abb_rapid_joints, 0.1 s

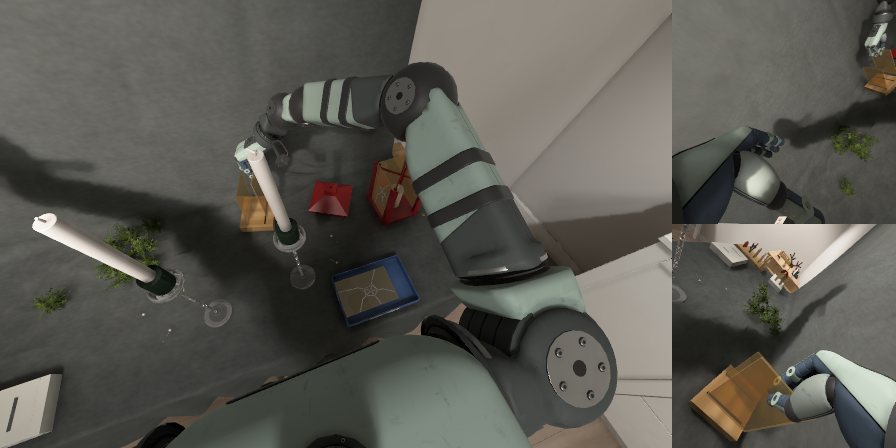R joints 112 4 35 65 -1 -34 -64, 607 23 190, 1 4 -100, 34 94 4, 0, tips 13 32 104, 20 41 105, 6 42 105, -8 36 47. L joints 167 40 -39 42 -64 -76 0, 419 554 519, 0 0 -100, -98 19 0, 81, tips 13 10 103, 18 -89 104, 3 -90 105, -11 -90 102. Torso joints 769. Base. Head -20 59. Camera 119 -20 686, 48 -18 -86, -34 -94 0
T_ROB_R: MoveAbsJ [112.4,4.2,35.5,64.7,-1.3,-33.6,-63.8], vmax, fine, tool0;
T_ROB_R: g_MoveTo 0.0;
T_ROB_R: Set_thumb [12.7,32.2,103.8];
T_ROB_R: Set_index [20.0,41.3,105.3];
T_ROB_R: Set_middle [5.6,41.9,104.7];
T_ROB_R: Set_ring [-8.3,35.8,46.8];
T_ROB_L: MoveAbsJ [167.2,39.9,-39.2,42.3,-64.1,-75.6,0.4], vmax, fine, tool0;
T_ROB_L: g_MoveTo 80.6;
T_ROB_L: Set_thumb [12.6,10.3,103.3];
T_ROB_L: Set_index [17.7,-89.0,104.3];
T_ROB_L: Set_middle [3.4,-89.5,105.3];
T_ROB_L: Set_ring [-10.6,-90.1,102.1];
Set_torso [768.7];
Set_base [0.0,0.0,0.0];
Set_head [-19.9,59.0];

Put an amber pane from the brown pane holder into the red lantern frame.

T_ROB_R: MoveAbsJ [121.9,10.5,38.1,78.6,7.2,-24.2,-56.8], vmax, fine, tool0;
T_ROB_R: g_MoveTo 0.5;
T_ROB_R: Set_thumb [17.6,64.1,85.8];
T_ROB_R: Set_index [14.4,24.3,96.3];
T_ROB_R: Set_middle [3.9,28.3,95.4];
T_ROB_R: Set_ring [-8.2,35.8,46.7];
T_ROB_L: MoveAbsJ [167.4,39.8,-39.2,42.3,-64.2,-75.7,0.5], vmax, fine, tool0;
Set_base [-0.1,-0.1,0.0];
